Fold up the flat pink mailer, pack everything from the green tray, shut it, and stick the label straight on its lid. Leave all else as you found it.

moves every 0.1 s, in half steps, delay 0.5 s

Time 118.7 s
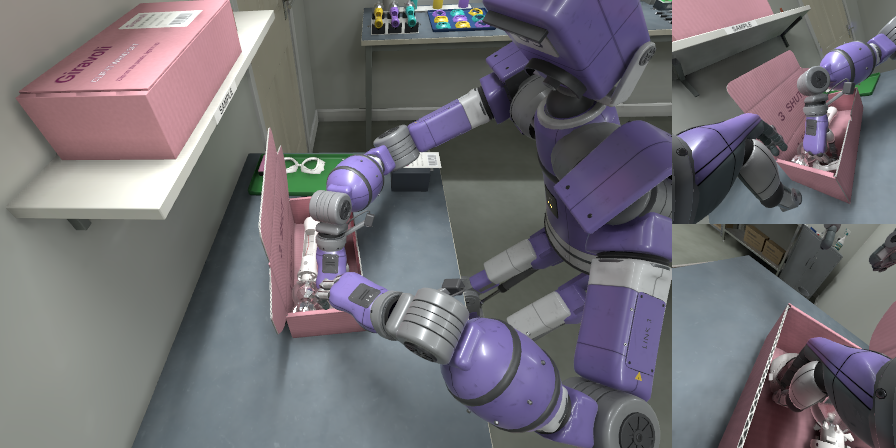C546 R491682365502599514490514402000t517539624i518554625m506545563r490543556e531637444 L499640332486596523575526439060t514491624i521416625m504416625r487415622e582639285

Rt499500500i500499500
Rt500499500i500501500
Rt500498500i500502500
Rt501498500i500502500
Rt501497500i500503500
Rt500492500i499508500m500499504r500498504
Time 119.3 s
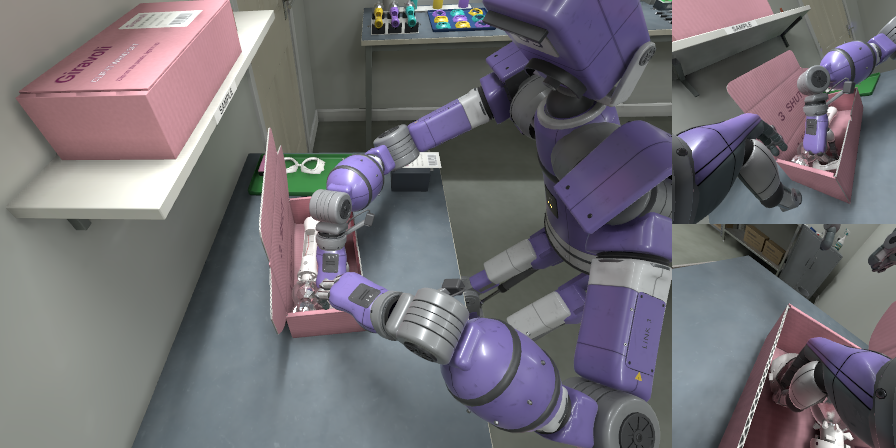C546 R492681366502599514490514402000t517538624i517554626m506545562r490543556e531637444 L499640332486596523575526439060t514491624i521416625m504416625r487415622e582639285

Rt499487500i499514500r500499505
Rt498489500i498513500m500499508r500499505
Rr500499506
Ri499506500m500500506
Ri499504500m500499503r500499504
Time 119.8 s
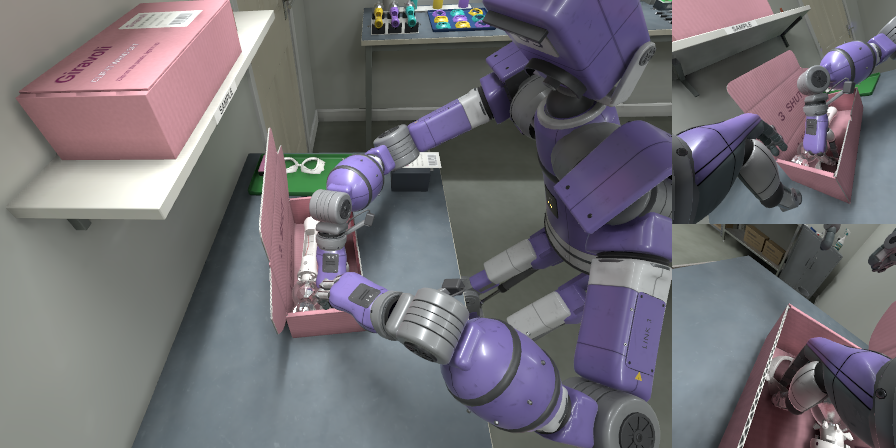C546 R492681366502599514490514402003t517534625i517559626m506545563r490543556e531637444 L499640332486596523575526439060t514491624i521416625m504416625r487415622e582639285

Rm500500502
Ri499503500m500500502
R500488500r500500501
R500464500
R500438500i500499500
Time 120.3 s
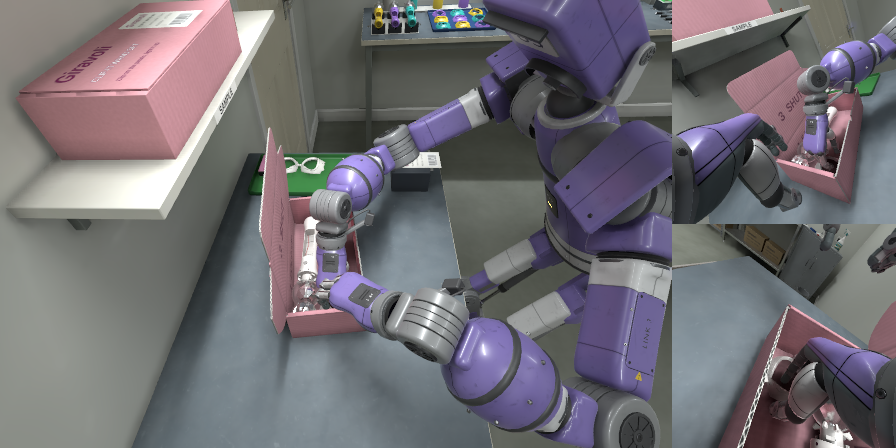C546 R492681366502599514490514401019t515523625i515571625m506543573r490541565e531637444 L499640332486596523575526439060t514491624i521416625m504416625r487415622e582639285

R501422502
R498410507t499499500
R498398511
R498416537500504500500
R494456582497512503500t500499500e501490578
R491488617494520502500t500499500i500501500e520510614
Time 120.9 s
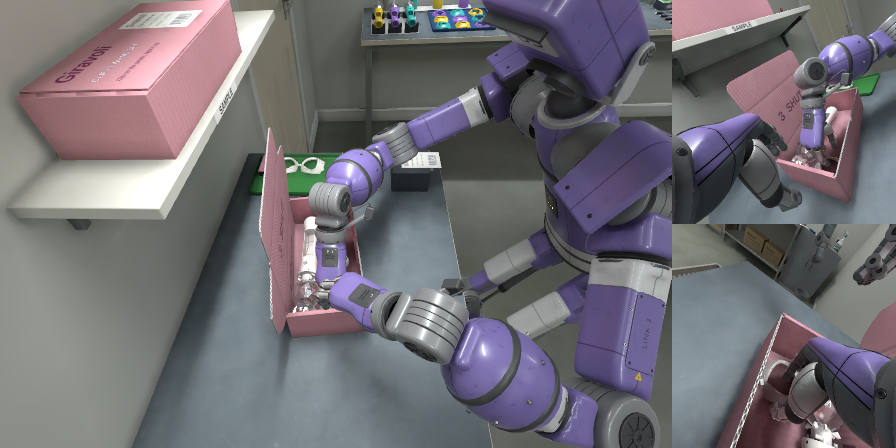C546 R492672366502599514490514401020t515523625i515573625m506543574r490540566e529633445 L499640332486596523575526439060t514491624i521416625m504416625r487415622e582639285

R491498630492522503500
R493496627492522503500t500499500
R493498627494522502500
R493498627494520502500t500499500
R491498628495520504500
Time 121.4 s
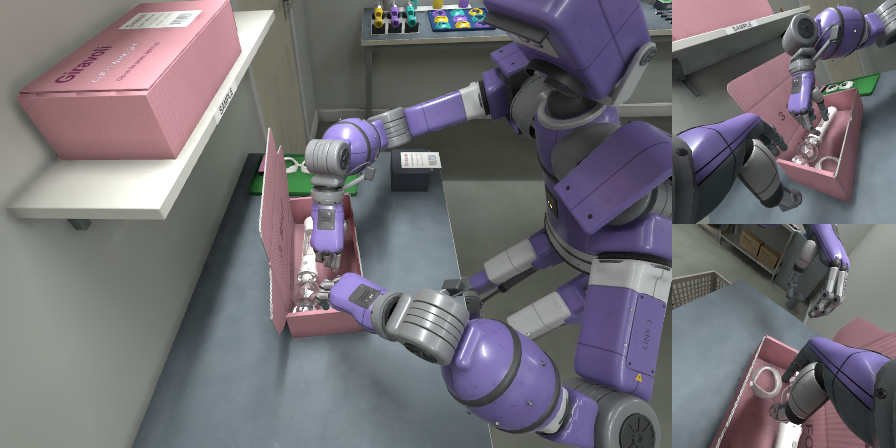C546 R491654378500599512484512402021t515522625i515572625m506543574r490541566e528628459 L499640332486596523575526439060t514491624i521416625m504416625r487415622e582639285

R492498625493522504500t500499500i500501500
R492498625492522503500
R493498627494522502500t500499500
R493496627494522502500e569472572
R491500628493522504500t501499500i500501500e571468565
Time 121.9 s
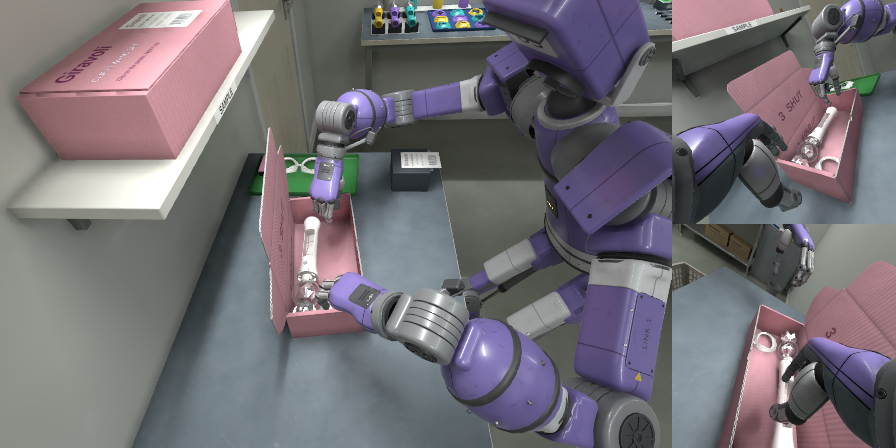C546 R489653411499600505465505407022t515521625i515573625m506543574r490541566e541630487 L499640332486596523575526439060t514491624i521416625m504416625r487415622e582639285

R486504627493522504500e567468555
R483512624495520504500
R478524622494520502500
R472532617492522503500
R470538616493522504500
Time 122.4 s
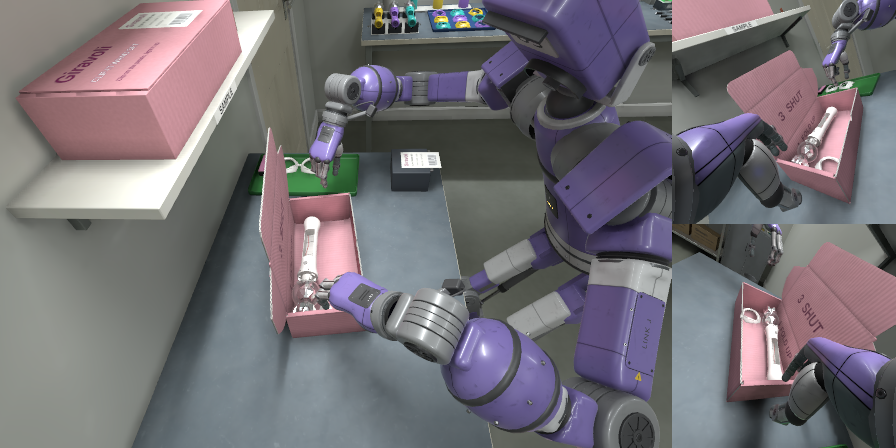C546 R487652444497600499447498415024t514520625i515574625m506543574r490541566e560624506 L499640332486596523575526439060t514491624i521416625m504416625r487415622e582639285

R468540617495520504500
R468540617495520504500
R474534591497518503500
R487518542
R497504510
